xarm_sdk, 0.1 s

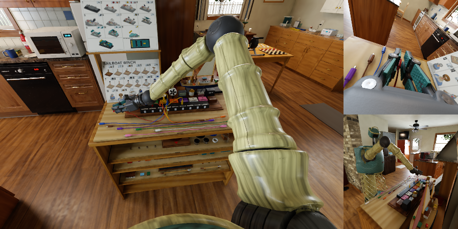R 896 -89 96, 50 78 -38, 86 -48 16, 11. Base. Head -29 39. Camera 125 -43 619, 67 -38 -64, -49 -87 0
arm.set_servo_cartesian([895.6, -88.6, 96.1, 157.3, -65.7, 81.8])
arm.set_gripper_position(82)
base.move(0.0, 0.0, 0.0)
head.move(-29.5, 39.5)

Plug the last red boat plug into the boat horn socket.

arm.set_servo_cartesian([901.3, -98.6, 112.4, 156.4, -60.2, 90.7])
arm.set_gripper_position(0)
